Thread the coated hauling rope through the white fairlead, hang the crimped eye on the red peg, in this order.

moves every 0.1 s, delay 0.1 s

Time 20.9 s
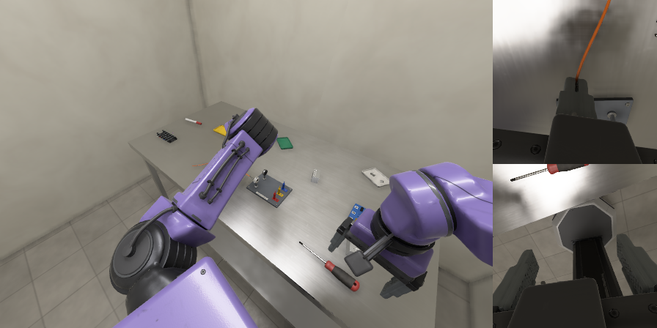C543 R556599282500600500565500424094e575514206 L493651404507599491579499561002e504556336

L507499494e508500495
L510500491
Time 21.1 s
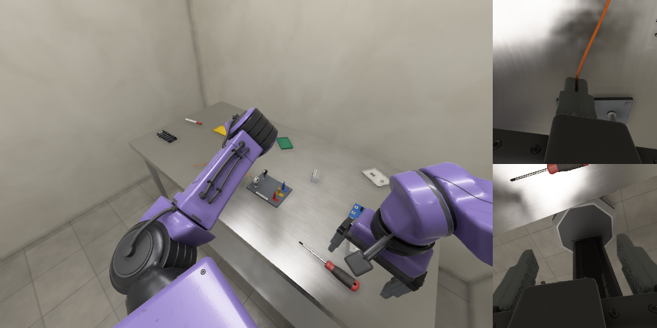C543 R556599282500600500565500424094e575514206 L493651404507599491579499561002e504556336

L511500489
L512500489
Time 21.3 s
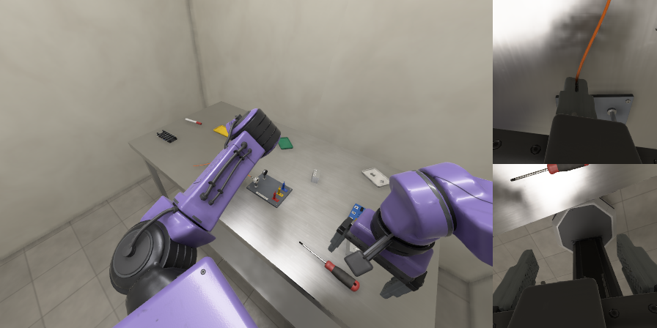C543 R556599282500600500565500424094e575514206 L495651402507599491579499561002e506556335

L513500489
L514500489
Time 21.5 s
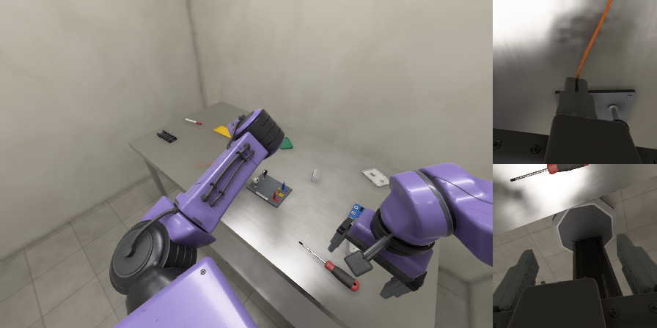C543 R556599282500600500565500424094e575514206 L497651400507599492579499561002e508555333

L514500488
L515500487
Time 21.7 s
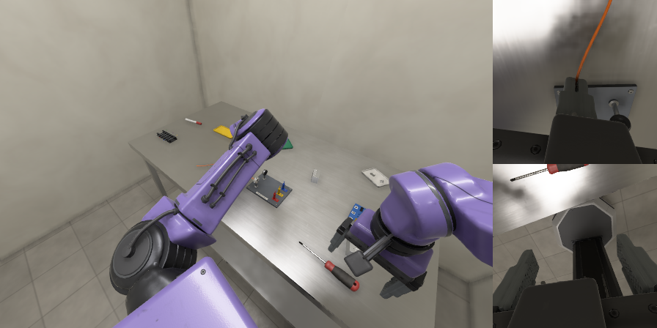C543 R556599282500600500565500424094e575514206 L500651398507599492579499561002e510554331

L516500486
L515500487
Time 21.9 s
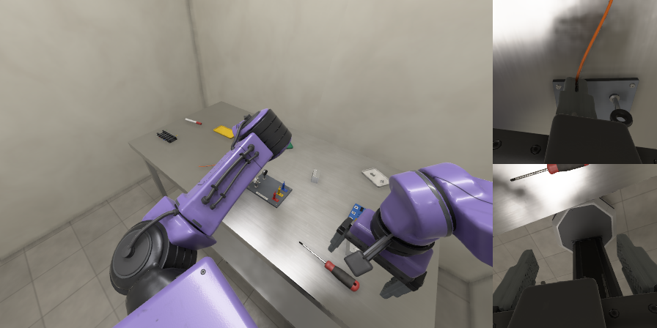C543 R556599282500600500565500424094e575514206 L502651397507599492579499561002e510554330

L513500488
L509501492499501500500
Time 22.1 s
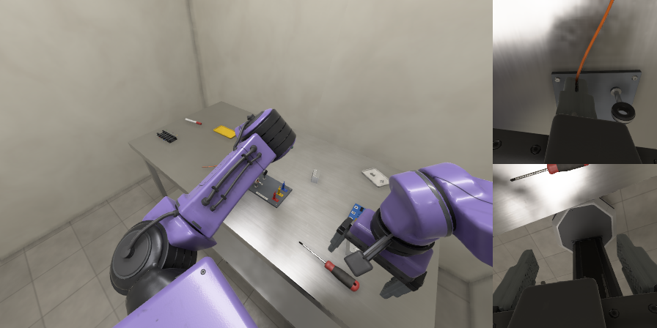C543 R556599282500600500565500424094e575514206 L504651395507599492579499561002e512553328

hold
hold
